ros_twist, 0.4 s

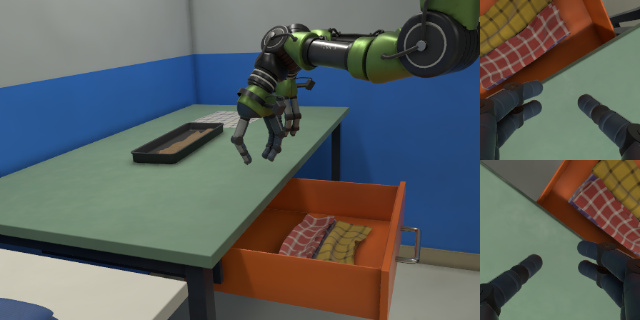R 488 -159 924, 1 0 -100, -67 74 -1, 36, tips 0 -27 145, 12 26 147, -12 26 147. L 471 99 923, 2 0 -100, 60 80 1, 36, tips 0 27 145, 12 -26 147, -12 -26 147. Base. Camera 130 1024 1204, 37 -89 -28, -93 -37 -5

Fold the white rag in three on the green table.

right_twist: {linear: {x: 0.132, y: -0.031, z: 0.053}, angular: {x: 0.01, y: 0.04, z: -0.45}}
right_gripper: {position: 0.036}
right_thumb: {thumb_x: 0.000, thumb_y: 0.000, thumb_z: 0.000}
right_index: {index_x: 0.000, index_y: 0.000, index_z: 0.000}
right_middle: {middle_x: 0.000, middle_y: 0.000, middle_z: 0.000}
left_twist: {linear: {x: 0.130, y: -0.028, z: 0.055}, angular: {x: -0.01, y: 0.03, z: 0.53}}
left_gripper: {position: 0.036}
left_thumb: {thumb_x: 0.000, thumb_y: 0.000, thumb_z: 0.000}
left_index: {index_x: 0.000, index_y: 0.000, index_z: 0.000}
left_middle: {middle_x: 0.000, middle_y: 0.000, middle_z: 0.000}
cmd_vel: {linear: {x: 0.000, y: 0.000}, angular: {z: 0.000}}
